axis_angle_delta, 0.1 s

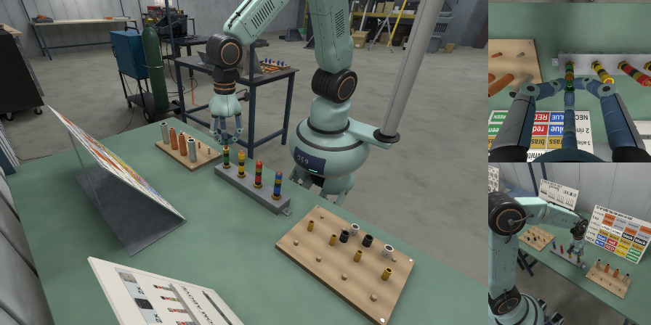R 404 -103 134, 1 0 -100, 49 87 0, 13, tips 0 -14 146, 13 7 146, -12 7 146. Base. Camera 833 404 496, -59 -58 -56, -71 70 2

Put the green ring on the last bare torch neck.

position: -0.1 0.0 -0.5; gripper: 0.1; thumb: 0.0 1.1 -0.5; index: -1.4 -0.8 -0.8; middle: 1.3 -0.8 -0.8
base: 0.0 0.0 0.0
